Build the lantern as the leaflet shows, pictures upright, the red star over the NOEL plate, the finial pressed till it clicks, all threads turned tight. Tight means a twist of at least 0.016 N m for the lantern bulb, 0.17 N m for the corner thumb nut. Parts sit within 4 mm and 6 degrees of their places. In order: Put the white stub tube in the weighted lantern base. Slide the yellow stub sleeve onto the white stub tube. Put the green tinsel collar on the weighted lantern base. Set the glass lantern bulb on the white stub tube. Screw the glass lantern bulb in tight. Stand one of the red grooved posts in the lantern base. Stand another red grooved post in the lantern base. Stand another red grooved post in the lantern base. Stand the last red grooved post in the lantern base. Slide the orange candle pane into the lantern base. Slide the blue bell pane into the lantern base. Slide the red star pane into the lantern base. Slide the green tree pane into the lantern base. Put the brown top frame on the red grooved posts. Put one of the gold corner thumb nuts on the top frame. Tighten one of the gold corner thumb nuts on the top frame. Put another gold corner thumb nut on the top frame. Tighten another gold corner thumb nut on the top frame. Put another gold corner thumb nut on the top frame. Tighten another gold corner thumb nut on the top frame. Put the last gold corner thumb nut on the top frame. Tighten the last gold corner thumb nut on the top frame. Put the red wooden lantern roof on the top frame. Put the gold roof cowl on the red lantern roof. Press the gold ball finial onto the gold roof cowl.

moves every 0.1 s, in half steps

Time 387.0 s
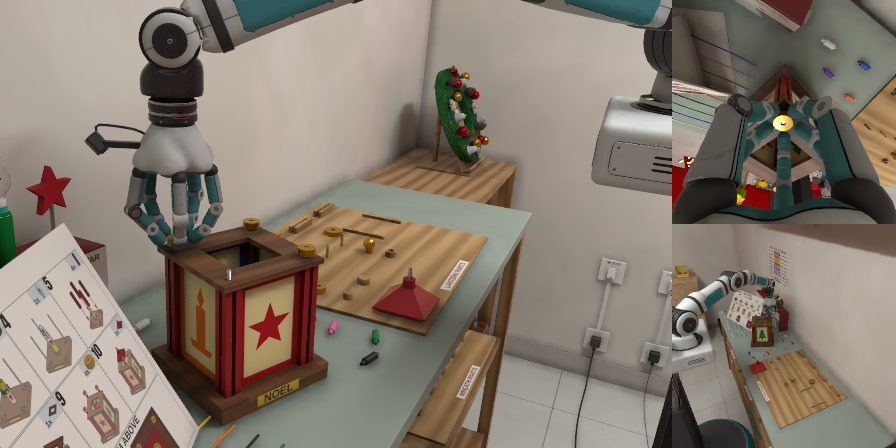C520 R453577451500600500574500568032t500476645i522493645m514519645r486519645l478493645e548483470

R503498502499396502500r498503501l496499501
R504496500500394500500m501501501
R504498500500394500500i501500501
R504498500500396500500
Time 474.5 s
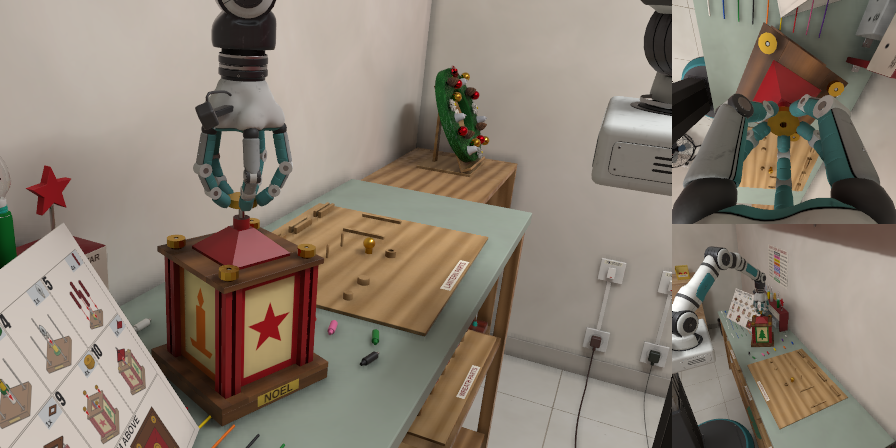C520 R475561449500600500466500594034t500475646i524493646m514520646r485520646l476492646e563452471

R502498501
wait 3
R503506502
R503516502498500499500
R503522502
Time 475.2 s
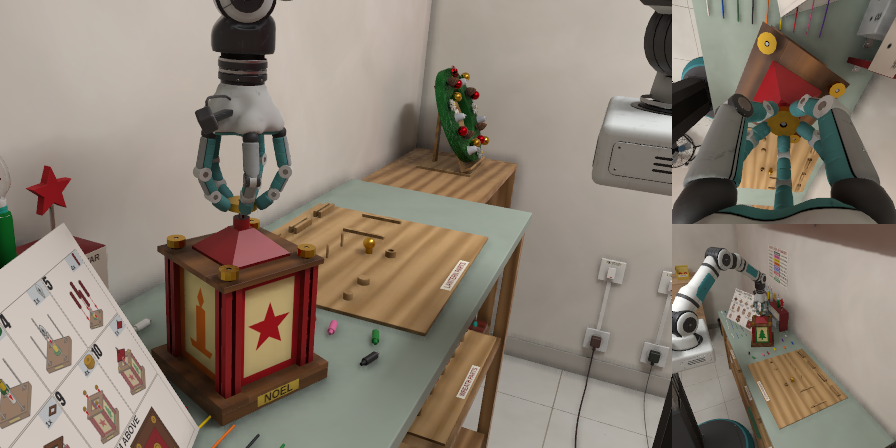C520 R475563450501600499466501594034t500475646i524493646m514520646r485520646l476492646e563453471

R502518501
R502508501500500500500
hold
hold
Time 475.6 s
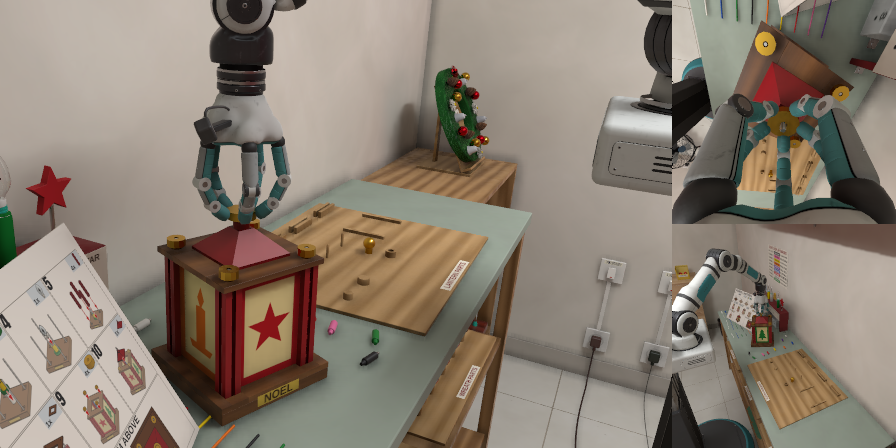C520 R474566449501600499466501594034t500475646i523493646m514520646r485520646l476492646e562454471

hold
Ri486503494r509487493l514507493
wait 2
Rt500506497i493502497m496494497r504493497l507503497
Rt500499500i500501500m499500500r500499500l500499500
